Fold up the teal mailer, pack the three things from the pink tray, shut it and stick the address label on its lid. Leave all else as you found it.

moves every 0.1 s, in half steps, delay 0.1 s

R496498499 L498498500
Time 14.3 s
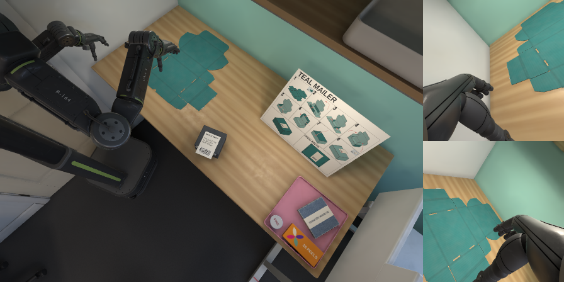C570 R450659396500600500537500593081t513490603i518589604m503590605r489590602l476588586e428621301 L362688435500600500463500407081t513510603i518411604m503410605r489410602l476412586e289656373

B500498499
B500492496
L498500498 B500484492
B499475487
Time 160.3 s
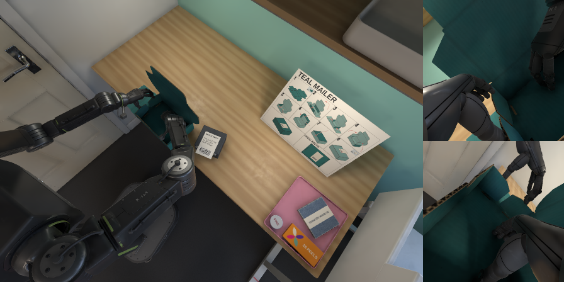C570 R444728357507599508438498579077t512494604i517582606m503583605r490586602l477585587e473645277 L417715379527595517429532438070t511502604i518419605m503419605r490419602l477420590e324679319

L533504434493500507500
Rt500502500m500502500 L517506434493500507500m501500500
L507506447493500505500
Rt500504501 L501504462495500505500t502501501
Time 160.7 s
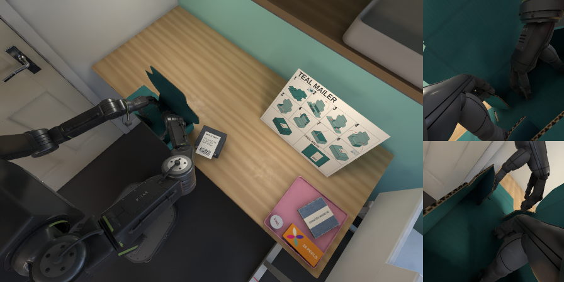C570 R444728357507599508438498579077t512493604i517582606m503583605r490586602l477585587e473645277 L422715369523596513428527436069t513501604i518419605m503419605r490419602l477420590e329682315

Rt500503501
Lt501502500
Ri500502499 L501502496
Lt501504499
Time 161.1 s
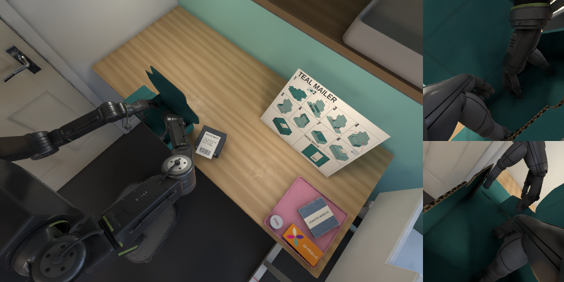C570 R444728357507599508438498579077t512493604i517582606m503583605r490586602l477585587e473644277 L422716365522597512427524436068t513500605i518419605m504419605r490419602l477420590e329683312

Rt500502500
Lt502505499
Lt501502500i500501500r500501500l500499500
L500500500t500496501i500504501m500502500
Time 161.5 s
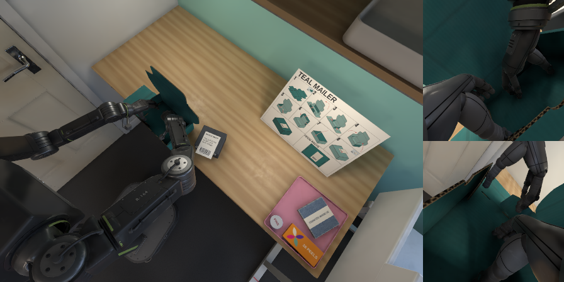C570 R444728357507599508438498579077t512492604i517581607m503583605r490586602l477585587e473644277 L422716365521597512427524436069t513500605i518419605m504419605r490419602l477420590e329683312

L500490502502498498500t500490501i500506501m500503500
L498458514505496497500t501485500i500508501m500504500
L491430523509496493500t501485499i500507500m500504500
L474434527513496492500t500510498i500495499m500498500
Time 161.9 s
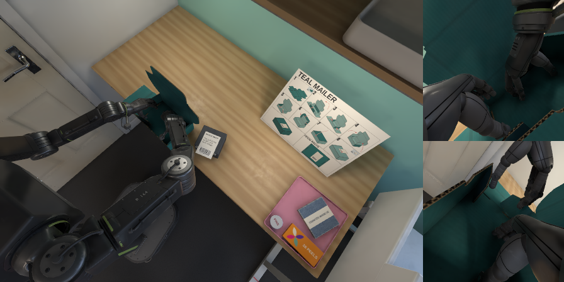C570 R444728357507599508438498579077t512492604i517581606m503583605r490586602l477585587e473644277 L422712366523596513428526436053t513489606i518426606m504422605r490420602l477419589e329683312

Rt500502501 L453456522516498490500t499515499i500493499
L420484509516500490500
L391502497514502490500
L373512486514504490500
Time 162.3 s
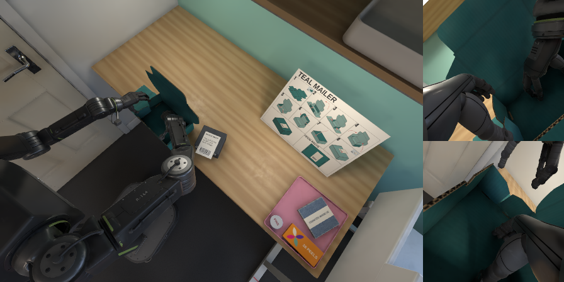C570 R444728357507599508438498579077t512493604i517581606m503583605r490586602l477585587e473644277 L413705369528594522430535437068t512501605i518421605m504420605r490420602l477419589e321682312

L367520481514504490500
L374530480516502488500
L384544480516500484500
L398570482519498480500
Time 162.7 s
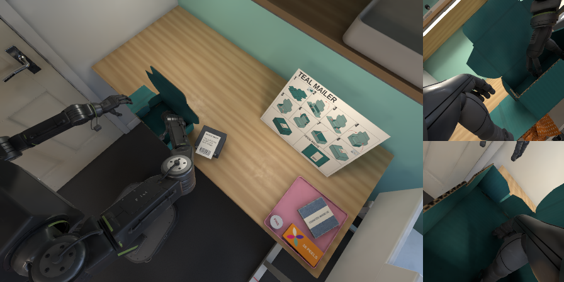C570 R444728357507599509438498579077t512493604i517581606m503583605r490586602l477585587e473645277 L391708367534589529432545442069t512502604i518420605m504420605r490420602l477419589e299677304

L411596486519498476500
L434618493521498477500
L456628498519498478500
L478628501517498482500
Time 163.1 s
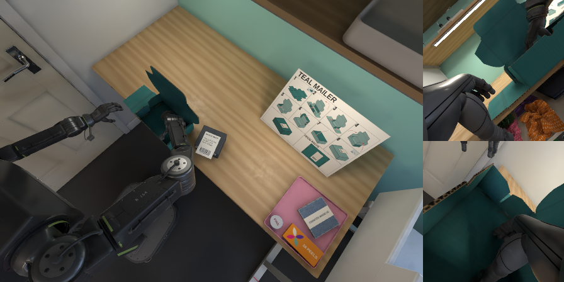C570 R444728357507599509438498579077t512493604i517581606m503583605r490586602l477585587e473645277 L378723366545580539440560447069t512502604i518420605m504420605r490420602l477419589e291676292

L492614503512498486500
L500578502509500491500
L502540500505500497500
hold
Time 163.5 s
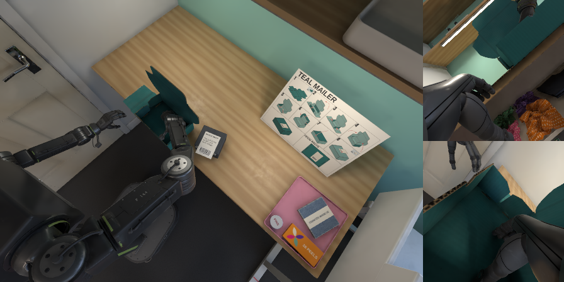C570 R444728357507599509438498579077t512493604i517581606m503583605r490586602l477585587e473645277 L376740366552573545445568452069t512502604i518420605m504420605r490420602l477419589e300681291

L502504500
hold
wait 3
L506502503
hold
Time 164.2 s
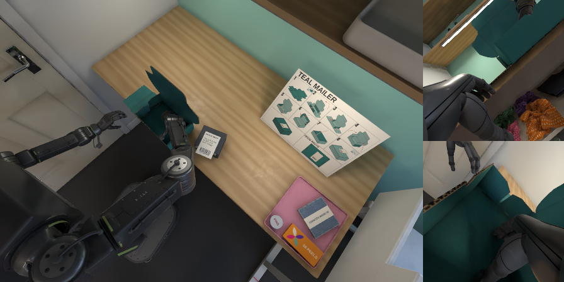C570 R444728357507599509438498579077t512493604i517582606m503583605r490586602l477585587e473645277 L376741366551573545445568452069t512502604i518420605m504420605r490420602l477419589e302682291

L506502503
hold
hold
hold
L518514519502500498500
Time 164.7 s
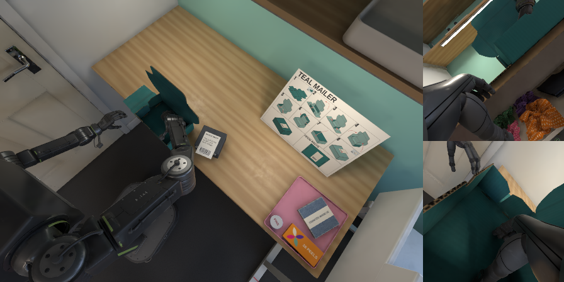C570 R444728357507599509438498579077t512493604i517582606m503583605r490586602l477585587e473645277 L376741366551573545445568452069t512502604i518420605m504420605r490420602l477419589e302682291

L532526535505500495500
L546524549
L547508553502502498500
L530474547507510505500
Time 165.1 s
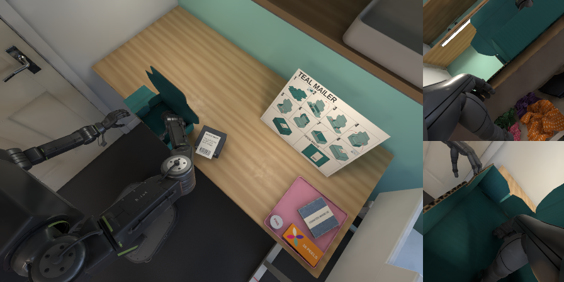C570 R444728357507599509438498579077t512493604i517582606m503583605r490586602l477585587e473645277 L380744371553571546447571453069t512502604i518420605m504420605r490420602l477419589e308684296

L505446537512518512500
L492436529518528517500
L490438527520534517500
L497442522522538517500m499498499
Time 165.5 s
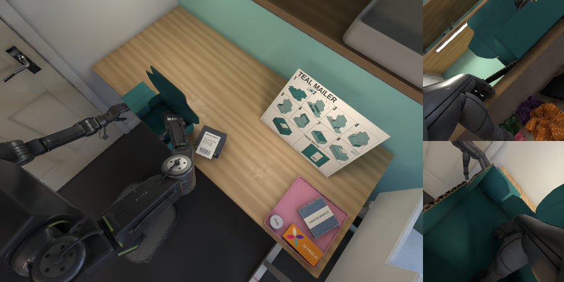C570 R444728357507599508438498579077t512493604i517582606m503583605r490586602l477585587e473645277 L383738377554571546440570462068t512502604i518420605m504421606r490420602l477419589e306681303

L501444518522540517500
L504444513522540519500
L505444509524538519500m499497500
L509440505524536519500
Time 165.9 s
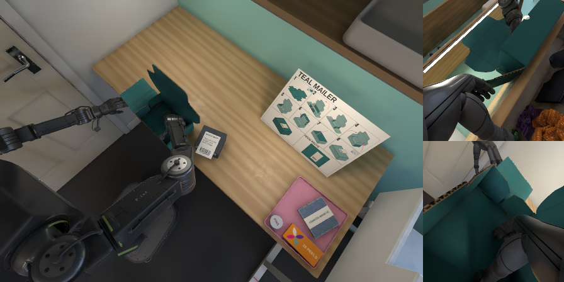C570 R444728357507599509438498579077t512493604i517582606m503583605r490586602l477585587e473645277 L382729381556570544427567486068t512502604i518420605m504421605r490420602l477419589e299673314

L514436500526536520500m499497500
L525432491525536522500
L537430483525536522500
L549428479526536520500
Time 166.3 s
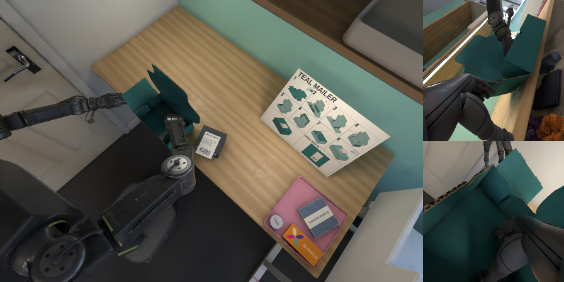C570 R444728357507599509438498579078t512493604i517582606m503583605r490586602l477585587e473645277 L384718381557570542420559511069t512502604i518420605m503419605r490420602l477419589e294663323

L560428478526534520500
L566440479522528517500
L571456480518520515500i500499500r500499500l500499500
L575478480513512510500i500498500m501500500
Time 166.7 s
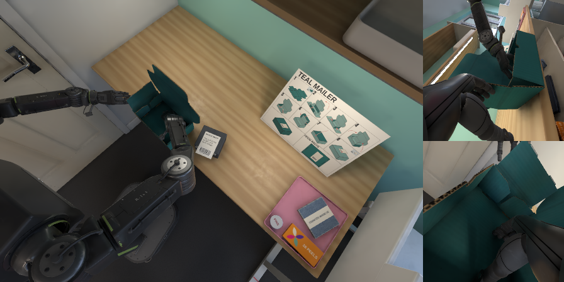C570 R444728357507599509438498579078t512493604i517582606m503583605r490586602l477585587e473645277 L393707378557571542418546534070t512502604i518421605m503418605r490420602l477419589e294654333

L577494482509504507500t500499500i500499500m501502500r500501500l500501500
L571512486507498505500r500501500
L564522491503496505500t500497500i500501500m500503500r500502500l500502501
L553526493501494504500t500495501i501499500r500503500
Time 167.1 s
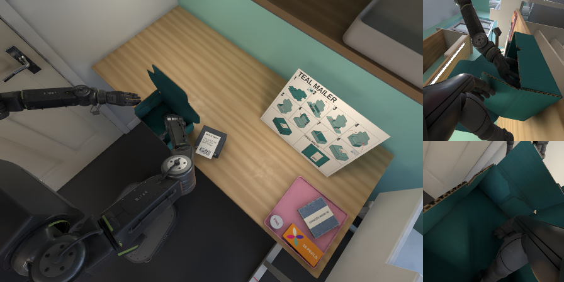C570 R444728357507599509438498579078t512493604i517582606m503583605r490586602l477585587e473645277 L405705375555571544417540540067t512501604i517423606m503419605r490420602l477421590e301652338

L545524496499496504500t501484500i501505500m500504500r500505500l499502501
L539524497497498506500t502471498i501513500m500508500
L534524503495500507500t502468495i500515499m500509500r500505500l500503501
L534532505494506513500t502471491i500519497m500514498r500503500
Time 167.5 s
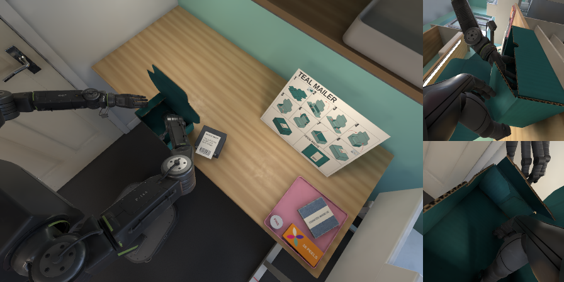C570 R444728357507599509438498579078t512493604i517582606m503583605r490586602l477585587e473645277 L412708374553571546416538538048t513487605i517428606m503424605r490424602l477423591e307655340

L533536511494512515500t499518501i501494499m500500501
L525530508494512513500t501528502i502489500m500497500
Lt504533503i502484501m500494501
Lt503518500i502490500
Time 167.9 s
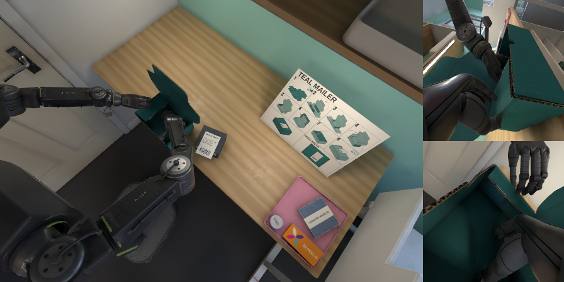C570 R444728357507599509438498579078t511492604i516582606m503584605r490586602l477585587e473645277 L416713375550576541415534541039t510482604i517432605m503430605r490427602l477425592e315652344

Lt501503500
Lt500496500i501499499
Lt500495501i501501500
Li501503500
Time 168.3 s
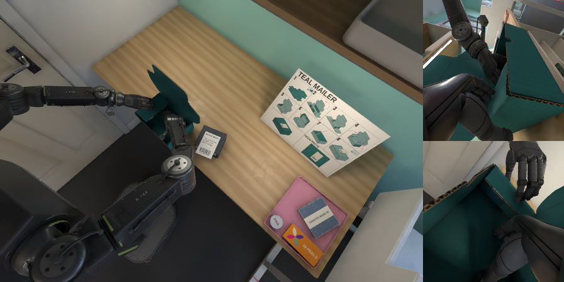C570 R444728357507599509438498579078t512492604i517582606m503584605r490586602l477585587e473645277 L418714375550577539415533542060t513497604i518422605m503428605r490427602l477425592e317652345

Lt500498500m500501500r500501500l500501500
L502502500t500496500i500507501m500505500r500505500l500505500
L504504503499502504500i500508501
L506506503499506506500t499496500m500505500r500505500l500504500
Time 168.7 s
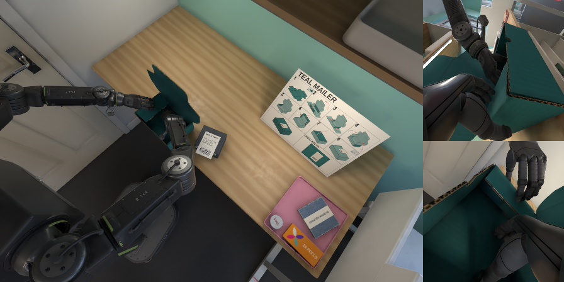C570 R444728357507599508438498579078t512492604i517582606m503584605r490586602l477585587e473645277 L418714375550577539415533542055t513493605i518423605m503429605r490428602l477427592e317652345

L507508505499508508500t499496500i500506500m500505500r500505500l500504500
L509512505497510510500t500496500i500505500m500505500r500505500l500505500
L511514510497512510500t500496500i500499500m500505500r500505500
L511516510496514512500t500496500i500499500m500501500r500505500l500504500
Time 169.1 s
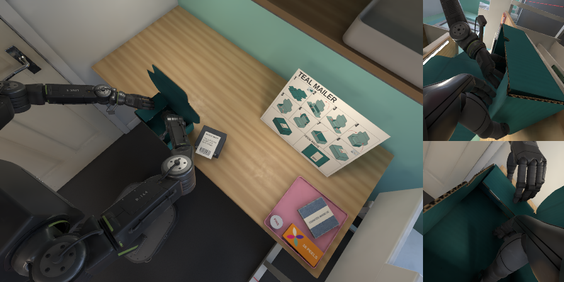C570 R444728357507599509438498579078t512493604i517582606m503584605r490586602l477585587e473645277 L418715376549579537416531545044t512489605i518429605m503435605r490435602l477433592e319651347

L511518512496516514500t500496500m500499500r500505500l500505500
L511520512494520515500t500496500m500499500r500505500
L508522513494524517500t500495500r500505500l500505500
L506522513493526519500t501492499i500504500m501503500r500496500l500496500
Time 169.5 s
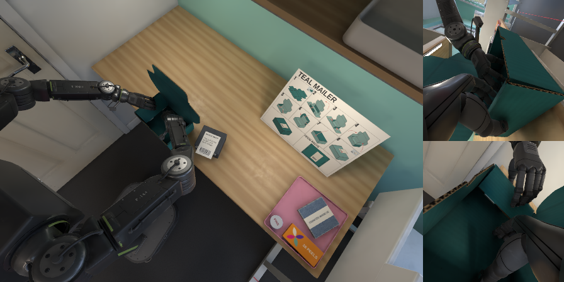C570 R444728357507599508438498579078t512493604i517582606m503584605r490586602l477585587e473645277 L420717377547583530419527551042t513485605i518428605m503434605r490441602l477439592e325649349

L506520515491526519500
L504520513491524519500t501493499i500505500m500504500r500498500l500497500
L504516513489522519500t500495499i500504500m500505500r500503499
L503514510487520518500i500504500m500506499r500501500l500502500
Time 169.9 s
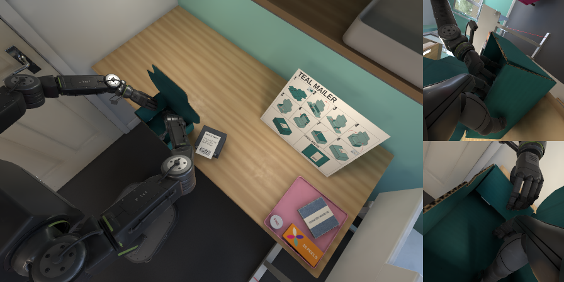C570 R444728357507599509438498579078t512493604i517582606m503584605r490586602l477585587e473645277 L420720379542588520425522562034t513480604i518431605m503434605r490437602l477436592e335648350

L501510508488514516500t500495499i500505500m500506499r500502500l500502500
L499510506488510516500t500494499m500506499l500502500
L497508504488506516500t500493498i500504499l500502500
L498506502488504512500t501492498i500504499m500506499r500502499l500502500
